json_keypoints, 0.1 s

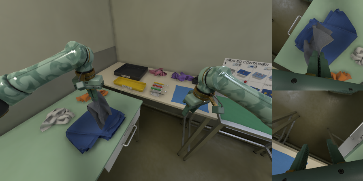R 448 -266 1020, 8 3 -100, -34 94 0, 44. L 483 205 1080, 0 2 -100, 1 100 2, 3. Base. Head 0 38. Camera 152 0 1388, 79 0 -62, 0 -100 0
{"right": {"points": [437.9, -269.7, 1140.0, 459.0, -296.1, 1020.5, 437.0, -236.2, 1020.4]}, "left": {"points": [483.3, 203.1, 1200.5, 483.2, 216.8, 1080.7, 483.0, 193.4, 1080.3]}, "base": [0.0, 0.0, 0.000], "head": [0.000, 0.663]}

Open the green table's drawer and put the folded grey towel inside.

{"right": {"points": [438.0, -269.6, 1140.0, 459.0, -296.0, 1020.5, 437.1, -236.2, 1020.4]}, "left": {"points": [483.3, 203.2, 1200.5, 483.3, 217.4, 1080.7, 483.1, 192.8, 1080.3]}, "base": [-0.1, 0.2, -0.004]}
